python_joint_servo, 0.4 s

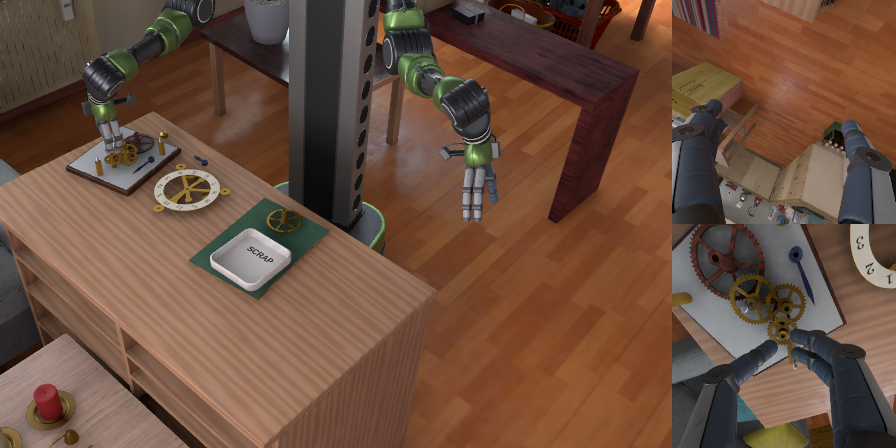R joints 1 25 64 -33 -105 -67, 590 -281 894, 3 5 -100, 48 87 6, 13, tips 0 -16 145, 12 15 146, -12 15 146. L joints 41 35 74 -29 -110 -44, 532 686 1057, 33 34 -88, -94 6 -33, 126, tips 0 75 145, 12 -74 147, -12 -74 147. Torso joints 746. Base. Camera 1766 919 2073, -68 -31 -67, -46 89 4
right.servo_j([0.020, 0.439, 1.117, -0.579, -1.840, -1.163])
right.gripper.move(0.013)
right.move_thumb(0.000, -0.016, 0.145)
right.move_index(0.012, 0.015, 0.146)
right.move_middle(-0.012, 0.015, 0.146)
left.servo_j([0.716, 0.615, 1.285, -0.508, -1.923, -0.765])
left.gripper.move(0.126)
left.move_thumb(0.000, 0.075, 0.145)
left.move_index(0.012, -0.074, 0.147)
left.move_middle(-0.012, -0.074, 0.147)
torso.move(0.746)
base.move(0.000, 0.000, 0.000)

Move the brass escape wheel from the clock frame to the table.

right.servo_j([0.023, 0.450, 1.022, -0.570, -1.767, -1.119])
right.gripper.move(0.015)
right.move_thumb(0.000, -0.017, 0.146)
right.move_index(0.012, 0.016, 0.146)
